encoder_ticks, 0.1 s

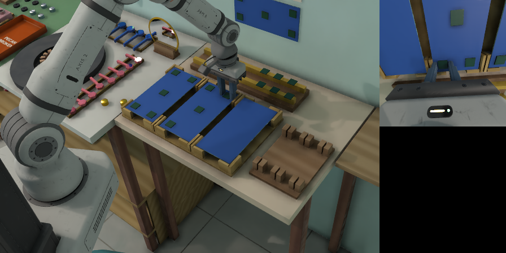R joints 39 44 98 0 39 -12, 495 -359 39, 0 0 -100, 45 89 0, 28. Torso joints 523. Base. Camera -527 -578 962, 67 23 -71, 22 -97 -11
2497,2546,3159,2046,2488,1908,28,523,0,0,2048

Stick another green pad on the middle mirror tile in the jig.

2497,2541,3161,2046,2492,1908,28,523,0,0,2048
